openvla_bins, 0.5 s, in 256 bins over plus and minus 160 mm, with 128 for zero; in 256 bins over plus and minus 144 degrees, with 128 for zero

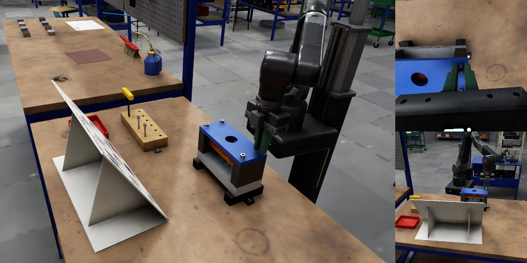R 169 43 847, -6 86 51, 55 46 -70, 12. Base. Camera 624, 6 -86 -51

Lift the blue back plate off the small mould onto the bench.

128 122 125 128 133 131 143 128 128 128
